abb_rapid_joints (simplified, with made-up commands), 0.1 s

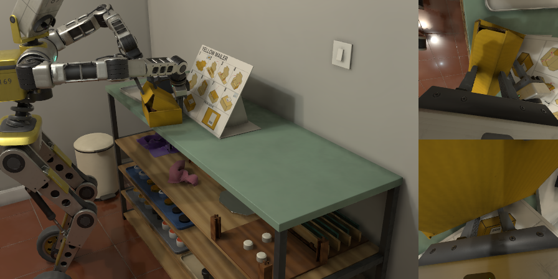R joints 92 11 -106 49 -61 66 28, 593 -24 51, 4 37 -93, -8 93 37, 40. L joints 114 8 -109 93 -86 73 -3, 468 -17 130, 32 3 -95, 95 7 32, 47. Torso joints 350. Base. Camera 338 -1935 751, 18 89 -41, 98 -21 -3
T_ROB_R: MoveAbsJ [92.3,10.5,-105.7,49.0,-60.7,65.5,28.0], v10, fine, tool0;
T_ROB_R: g_MoveTo 40.3;
T_ROB_L: MoveAbsJ [113.7,8.2,-109.3,93.0,-85.6,72.9,-2.9], v10, fine, tool0;
T_ROB_L: g_MoveTo 47.4;
Set_torso [350.5];
Set_base [0.0,0.0,0.0];

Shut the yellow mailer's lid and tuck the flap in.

T_ROB_R: MoveAbsJ [92.2,10.8,-105.8,49.4,-60.7,65.3,28.3], v20, fine, tool0;
T_ROB_R: g_MoveTo 40.1;
T_ROB_L: MoveAbsJ [114.6,7.2,-113.4,97.6,-96.2,69.1,5.9], v200, fine, tool0;
T_ROB_L: g_MoveTo 46.9;
Set_base [0.1,0.0,0.0];
